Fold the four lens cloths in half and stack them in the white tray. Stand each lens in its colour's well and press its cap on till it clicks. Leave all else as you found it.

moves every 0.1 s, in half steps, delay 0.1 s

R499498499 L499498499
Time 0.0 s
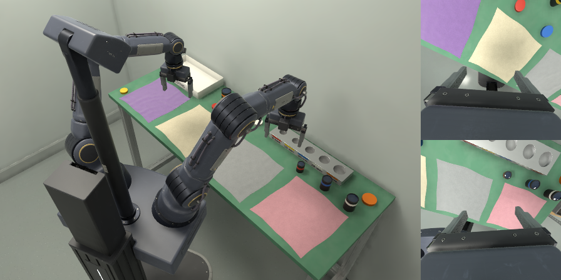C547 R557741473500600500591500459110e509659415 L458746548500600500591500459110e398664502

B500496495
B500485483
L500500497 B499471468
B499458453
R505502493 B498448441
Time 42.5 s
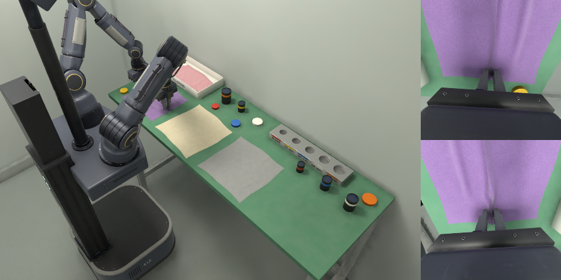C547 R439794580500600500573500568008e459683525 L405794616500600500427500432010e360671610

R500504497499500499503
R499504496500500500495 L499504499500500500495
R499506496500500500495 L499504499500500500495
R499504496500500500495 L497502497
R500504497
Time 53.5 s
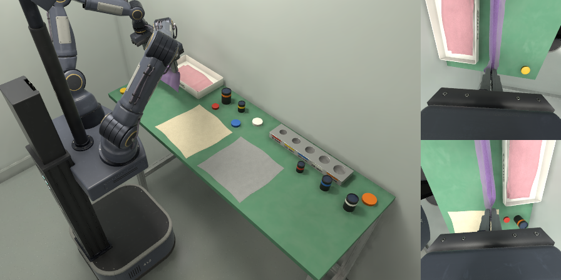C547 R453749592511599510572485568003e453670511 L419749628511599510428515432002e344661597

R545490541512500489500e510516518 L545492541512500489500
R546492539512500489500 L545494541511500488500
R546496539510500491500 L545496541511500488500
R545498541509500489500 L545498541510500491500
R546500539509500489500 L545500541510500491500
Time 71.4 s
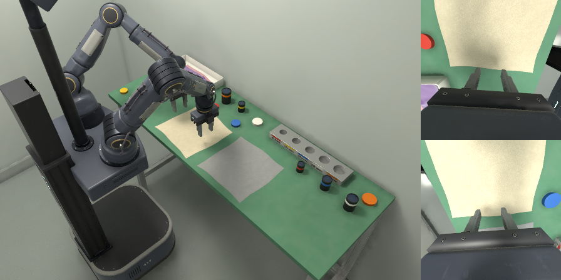C547 R486785524500600501580500560046e462671473 L457785563500600501420500439046e399679585

R499536496e528522507 L500536497
R497526500 L497526500
R497518500 L497518500
R497508500 L497508500
hold
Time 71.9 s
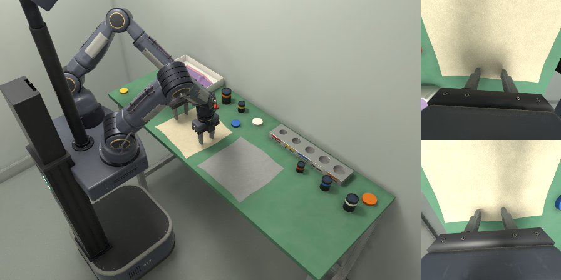C547 R487792523500600500580500560046e466675475 L457792562500600500420500439046e402682585

hold
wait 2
R499498501 L497500503
R498498504
R497498503
hold
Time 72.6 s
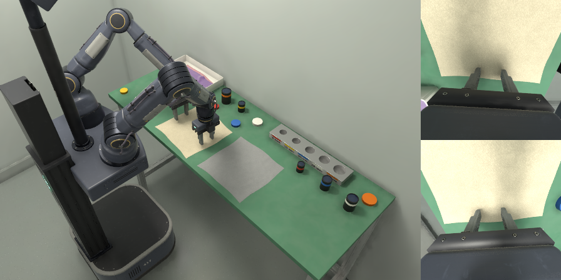C547 R487793523500600500580500560046e467675475 L457793563500600500420500439046e402683585

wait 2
R497500500 L499500499
R497504500 L503504495
R497508500 L503508492
R499510501 L500510494
R499510501 L499510499
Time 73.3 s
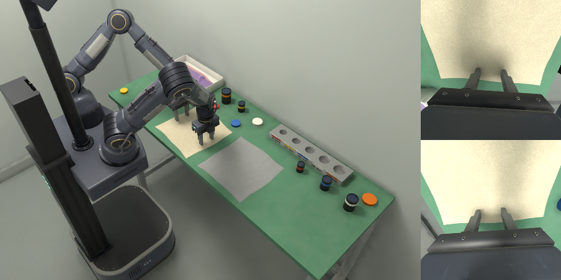C547 R487794523500600500580500560046e468676476 L458794562500600500420500439046e403683584

hold
L499506499
R499506501 L499506499500500500500
R499504501 L499504499
R499502501
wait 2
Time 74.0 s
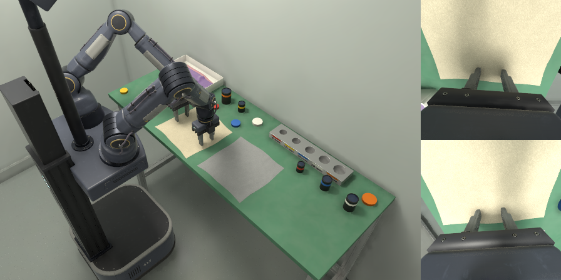C547 R487794523500600500580500560045e468676476 L458794562500600501420500439046e404684584

R499502501500500500490 L499502499500500500490
R499502501500500500490 L499502499500500500490
R497502500500500500490 L499504499499500499490
hold
R497504500500500500503
hold
R497504500500500500494 L497502500500500500493
